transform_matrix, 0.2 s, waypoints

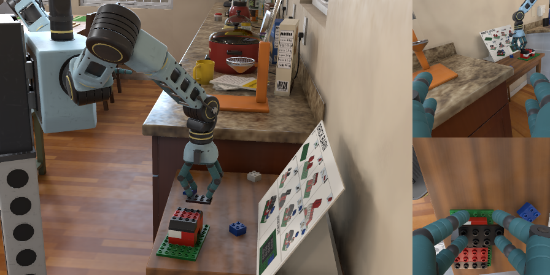R 309 -392 103, 2 0 -100, 81 -59 2, 26, tips 18 -21 131, 19 21 131, -19 25 132, -19 -25 132. L 283 339 242, 42 -91 -7, -89 -40 -21, 112, tips 19 66 131, 19 -66 131, -19 -66 131, -19 66 131. Base. Camera -183 -1474 682, 40 85 -35, 91 -41 3
right matrix: 0.586 0.810 0.023 0.309 0.810 -0.586 0.004 -0.392 0.016 0.016 -1.000 0.103; gripper: 0.026; thumb: 0.018 -0.021 0.131; index: 0.019 0.021 0.131; middle: -0.019 0.025 0.132; ring: -0.019 -0.025 0.132
left matrix: -0.161 -0.894 0.418 0.283 -0.148 -0.397 -0.906 0.339 0.976 -0.208 -0.069 0.242; gripper: 0.112; thumb: 0.019 0.066 0.131; index: 0.019 -0.066 0.131; middle: -0.019 -0.066 0.131; ring: -0.019 0.066 0.131
base: 0.000 0.000 0.000

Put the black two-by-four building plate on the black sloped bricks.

right matrix: 0.602 0.799 0.008 0.267 0.799 -0.602 -0.006 -0.420 0.000 0.010 -1.000 0.104; thumb: 0.019 -0.021 0.131; middle: -0.019 0.004 0.125; ring: -0.019 -0.004 0.124
left matrix: -0.161 -0.894 0.419 0.283 -0.151 -0.397 -0.905 0.339 0.975 -0.209 -0.071 0.242
